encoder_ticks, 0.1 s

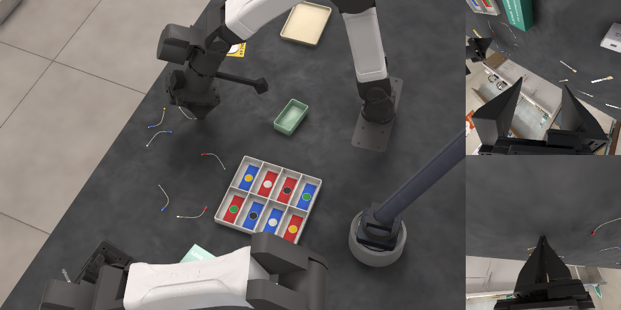R joints 18 13 115 29 84 -13, 403 -183 14, 33 21 -92, -54 84 0, 3. L joints -12 -2 117 45 47 -20, 368 260 112, 40 -61 -69, 39 79 -48, 75. Camera -13 708 1282, 21 -53 -82, -95 -31 -4
2251,2200,3359,2380,3008,1895,3,1907,2023,3375,2560,2583,1817,75

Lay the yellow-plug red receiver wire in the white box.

2251,2200,3359,2379,3008,1895,0,1907,2023,3375,2560,2583,1817,75
